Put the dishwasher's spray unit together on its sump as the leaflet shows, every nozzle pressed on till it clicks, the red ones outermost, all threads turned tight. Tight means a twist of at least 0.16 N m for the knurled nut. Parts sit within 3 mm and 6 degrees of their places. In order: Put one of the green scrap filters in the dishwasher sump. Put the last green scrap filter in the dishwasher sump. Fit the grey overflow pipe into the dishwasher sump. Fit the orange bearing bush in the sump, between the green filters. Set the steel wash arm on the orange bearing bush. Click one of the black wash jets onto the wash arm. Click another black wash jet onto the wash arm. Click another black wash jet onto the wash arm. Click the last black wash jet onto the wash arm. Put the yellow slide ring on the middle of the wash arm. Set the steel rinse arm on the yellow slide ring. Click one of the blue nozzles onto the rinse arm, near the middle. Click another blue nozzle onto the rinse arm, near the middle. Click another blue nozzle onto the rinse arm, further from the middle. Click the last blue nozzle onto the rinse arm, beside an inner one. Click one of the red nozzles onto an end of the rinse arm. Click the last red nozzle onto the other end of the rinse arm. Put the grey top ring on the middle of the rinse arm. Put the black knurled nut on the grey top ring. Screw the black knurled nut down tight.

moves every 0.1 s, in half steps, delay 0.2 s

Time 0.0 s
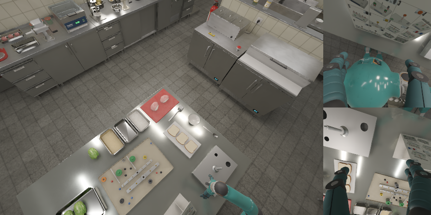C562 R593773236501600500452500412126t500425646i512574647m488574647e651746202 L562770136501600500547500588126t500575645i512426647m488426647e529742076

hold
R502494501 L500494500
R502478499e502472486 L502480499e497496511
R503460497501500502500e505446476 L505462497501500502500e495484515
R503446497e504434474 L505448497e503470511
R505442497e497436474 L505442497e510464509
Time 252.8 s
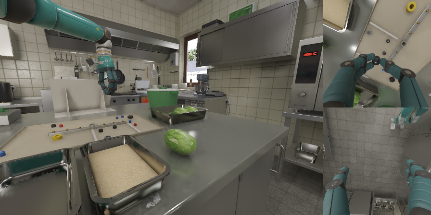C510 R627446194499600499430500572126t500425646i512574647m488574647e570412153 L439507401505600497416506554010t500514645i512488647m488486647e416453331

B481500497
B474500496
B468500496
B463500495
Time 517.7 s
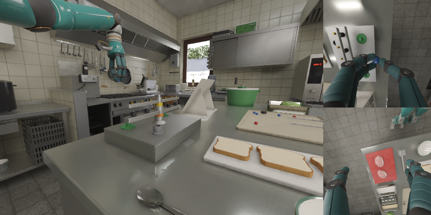C510 R628445194499600499430500571126t500425646i512574647m488574647e572412154 L452492399504600496424505565005t500512645i512489647m488491647e426456334

L604518461494494502500
L598534463494494502500
L588544465496494502500
L562550476
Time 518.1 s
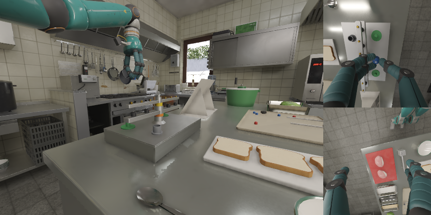C510 R628445194499600499430500571126t500425646i512574647m488574647e572412154 L470491392502600494421505561005t500512645i512489647m488491647e433457336

L536548486498498500500
L514530496
hold
L500500500500500498500
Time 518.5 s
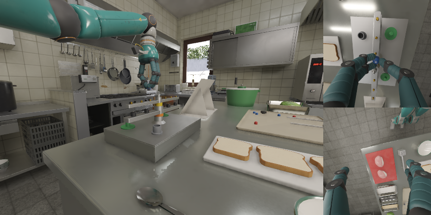C510 R628445194499600499430500571126t500425646i512574647m488574647e572412154 L487502385500600491419506558005t500512645i512489647m488491647e438462337

hold
hold
L504524504490500506500
L506544506480500512500
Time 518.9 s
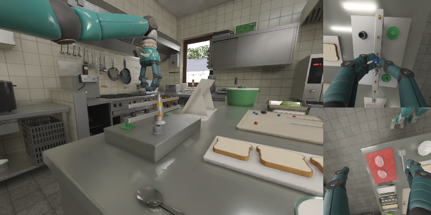C510 R628445194499600499430500571126t500425646i512574647m488574647e572412154 L488503385501600491419506558005t500512645i512489647m488491647e438463337

L508542504486500510500
L504522502496500504500
L498510500
L496504498
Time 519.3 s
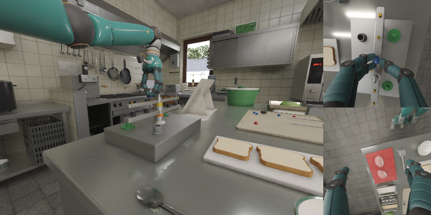C510 R629445195499600499430500571126t500425646i512574647m488574647e572412154 L489510386496598482419507558005t500512645i512489647m488491647e446465338

L498504500
L500506500
L498506498
L496502496
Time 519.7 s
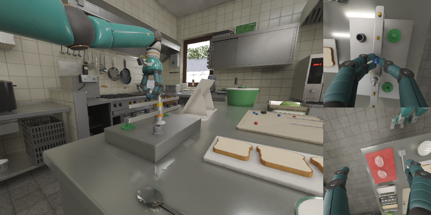C510 R628445194499600499430500571126t500425646i512574647m488574647e572412154 L488511386495598482419507558005t500512645i512489646m488491647e446466338

L496502496
L496502496502500500500
L496502496512500492500
L496500496522500484500
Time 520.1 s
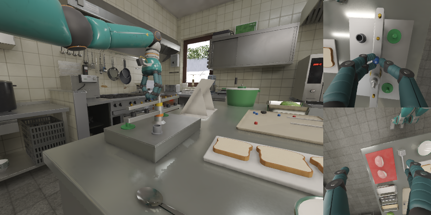C510 R628445194499600499430500571126t500425646i512574647m488574647e572412154 L488512385496598482419507558005t500512645i512489646m488491647e444466338

L494500496526500482500
L496502496524500482500
L498502498514500488500
hold
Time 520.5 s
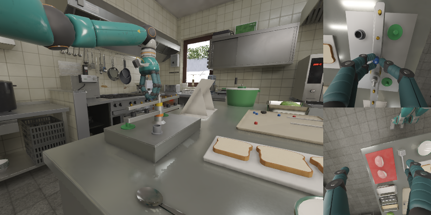C510 R628445194499600499430500571126t500425646i512574647m488574647e572412154 L487512385503600493419506558005t500512645i512489646m488491647e431466337

hold
L500504500t500491497i500509497m500503499
L500506500t500486494i500513495m500508497
L500510500t500483492i500515494m500510496
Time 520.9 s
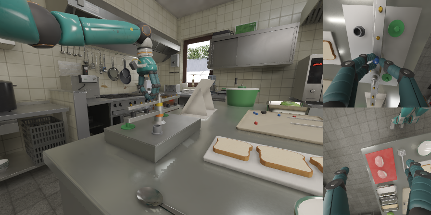C510 R628445194499600499430500571126t500425646i512574647m488574647e572412154 L487512384509600501420507559005t500512645i512489646m488491647e426466336

L502514500
L502518500500502500500i500515493m500510496
L502522500
L500522500
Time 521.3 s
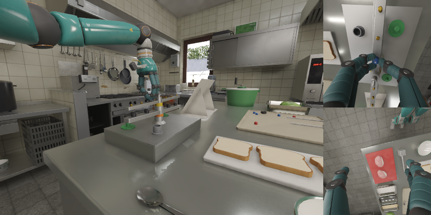C510 R628445194499600499430500571126t500425646i512574647m488574647e572412154 L487513384510599502419507559003t500510645i512489646m488492646e425466336

L500522500
L500520500
hold
Li500513495m500512494
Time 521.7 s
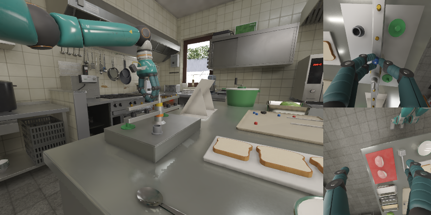C510 R628446194499600499430500571126t500425646i512574647m488574647e572412154 L487514384510599502420507560002t500510645i512489646m488492646e425466336

hold
hold
L500522500
L500526500
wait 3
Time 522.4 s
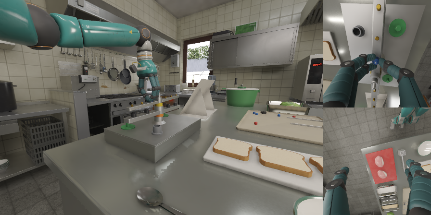C510 R628446194499600499430500571126t500425646i512574647m488574647e572412154 L487514384511599502420508560002t500511645i512489645m488493645e425467336

L500518502494500506500t500486494i500511497m500509497
L500508502490500508500t500488495i500510498m500508498
L500500502494500508500t500489495i500509498m500507498
L500492500498500504500t500490496m500507498
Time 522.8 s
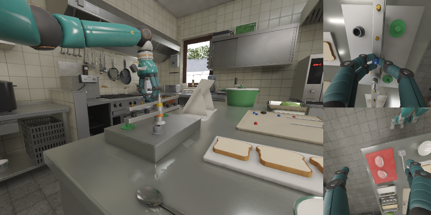C510 R628446194499600499430500571126t500425646i512574647m488574647e572412154 L487514384510600500420508559002t500511645i512489645m488493645e426467336

L500490500m500507497
L500490500t500491496m500506497
L500494500t500491496i500509497
hold
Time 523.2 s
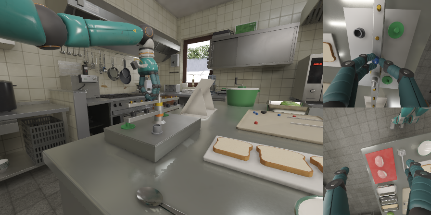C510 R628445194499600499430500571126t500425646i512574647m488574647e572412154 L487512384507600497420507559004t500511645i512489647m488492646e429466336

hold
L500510498
L500518498500498500500t500492497
L500516500
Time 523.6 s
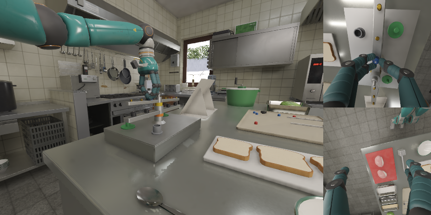C510 R628445194499600499430500571126t500425646i512574647m488574647e572412153 L487512384507600497420507559004t500511645i512489647m488492646e429466336

hold
L500504500
L500498500
L500496500
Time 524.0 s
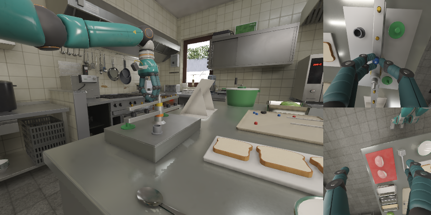C510 R628445194499600499430500571126t500425646i512574647m488574647e572412154 L487514384507600498419507558004t500512645i512489647m488493646e429467336

hold
L500500500
hold
hold
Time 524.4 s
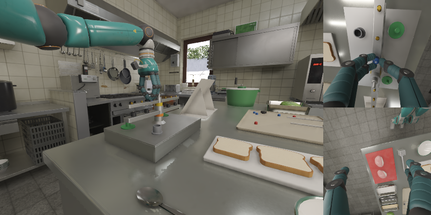C510 R628445194499600499430500571126t500425646i512574647m488574647e572412154 L487513384507600497419507558004t500512646i512489647m488493646e429466336

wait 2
L500502500
Li500509496m500505498
hold
L500502502
hold
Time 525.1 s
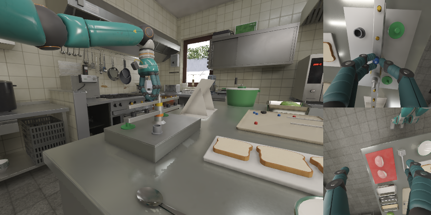C510 R628445194499600499430500571126t500425646i512574647m488574647e572412154 L487513384507600497419507558004t500512646i512489647m488492646e429466336

Lt500496498i500504498m500502499
Lt500501500i500501500m500501500
Lt500502500i500499500m500498500
Lt500503500i500497500m500497500
Lt500503500i500496500m500496500
Lt500507500i500492500m500490500
